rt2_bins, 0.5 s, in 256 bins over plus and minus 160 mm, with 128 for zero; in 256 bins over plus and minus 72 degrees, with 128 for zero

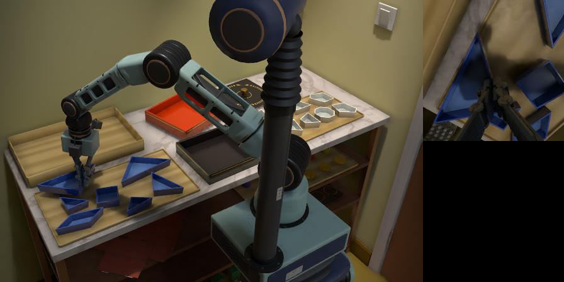R 549 348 875, 5 7 -100, -67 -74 -8, 2. Base. Camera -622 629 1830, 69 -44 -58, -54 -84 1

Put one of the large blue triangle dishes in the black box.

0 124 62 157 128 128 128 255 128 128 128
